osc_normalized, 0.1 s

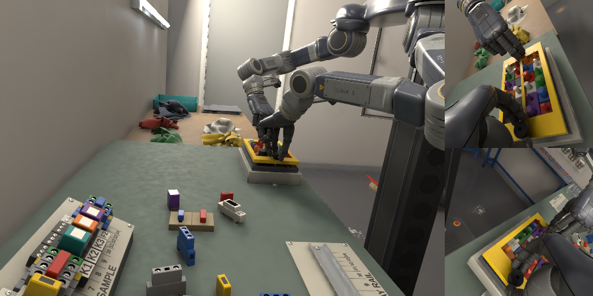R 356 -120 938, 0 -1 -100, -32 95 -1, 24, tips 17 27 124, 23 66 125, 6 67 125, -10 42 59, -21 40 54. L 357 82 936, 0 0 -100, -32 95 0, 24, tips 16 -26 124, 24 -65 124, 6 -66 124, -10 -42 57, -22 -41 52. Base. Camera 589 899 1179, -9 -96 -28, -99 7 8

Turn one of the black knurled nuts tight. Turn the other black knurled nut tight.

[0.001, 0.000, 0.003, -0.002, 0.001, 0.287, 0.46, 0.000, 0.000, 0.000, 0.000, 0.008, 0.000, 0.000, 0.000, 0.000, 0.000, 0.000, 0.000, 0.000, 0.000, 0.000, 0.000, -0.003, -0.002, 0.002, -0.005, 0.288, 0.50, 0.000, 0.000, 0.000, 0.000, 0.000, 0.000, -0.003, -0.006, 0.000, 0.000, 0.004, 0.006, 0.000, 0.000, 0.000, 0.000, 0.000, 0.000]
